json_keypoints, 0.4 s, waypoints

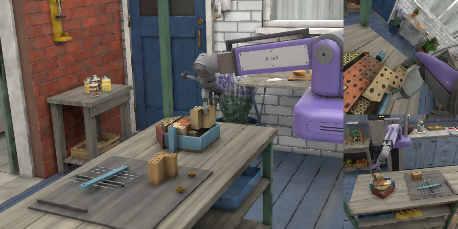R 568 -279 134, 5 3 -100, -3 -100 -3, 62, tips 15 7 123, 23 85 123, 6 83 123, -8 29 64, -17 31 56. Base. Camera -116 1520 674, 41 -87 -28, -91 -42 -5
{"arm": {"points": [561.6, -282.1, 254.0, 568.6, -237.6, 135.4, 566.5, -319.9, 133.0], "thumb": [14.9, 6.9, 122.8], "index": [23.5, 85.4, 123.4], "middle": [5.9, 83.2, 123.1], "ring": [-7.7, 28.6, 64.1], "little": [-17.0, 31.3, 56.4]}, "base": [0.0, 0.0, 0.000]}

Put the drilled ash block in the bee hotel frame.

{"arm": {"points": [561.2, -282.1, 245.0, 568.1, -245.0, 126.2, 566.4, -312.2, 124.2], "thumb": [17.1, 36.5, 117.0], "index": [22.5, 74.4, 123.4], "middle": [5.9, 68.9, 120.8], "ring": [-7.9, 28.7, 62.7], "little": [-16.2, 30.5, 57.9]}, "base": [-0.1, 0.3, 0.000]}
